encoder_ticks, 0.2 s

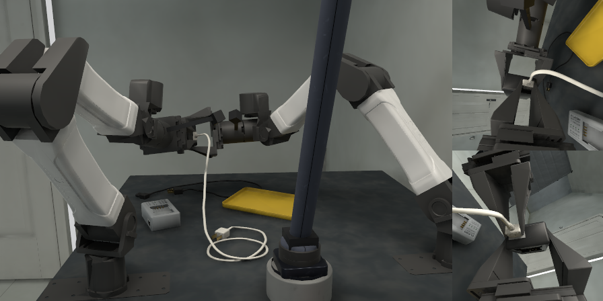R joints 37 40 92 -39 37 105, 404 165 186, 0 100 -4, 30 4 95, 65. L joints 20 -37 157 -14 92 98, 369 147 185, 91 -30 -28, -30 -5 -95, 19. Camera -570 170 363, 97 -10 -22, -11 -99 -2
2473,2506,3100,1605,2472,3237,65,2278,1631,3830,1890,3096,3169,19

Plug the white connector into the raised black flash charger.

2473,2506,3099,1612,2472,3236,55,2278,1631,3830,1893,3096,3170,14
